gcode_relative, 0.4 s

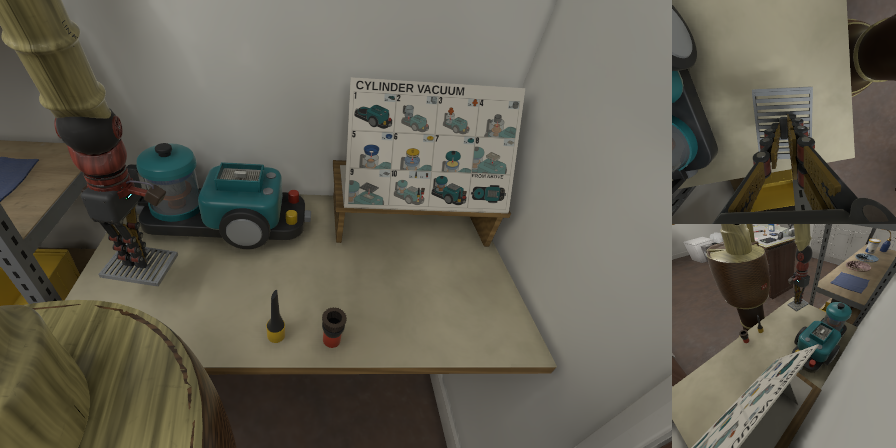R 467 26 133, 0 1 -100, -96 30 1, 11. Camera -117 -231 703, 73 -18 -65, -18 -98 8

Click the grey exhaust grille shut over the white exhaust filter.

G91 G1 X45.8 Y-76.8 Z39.1 A0.2 B-0.2 C2.6 S0.2
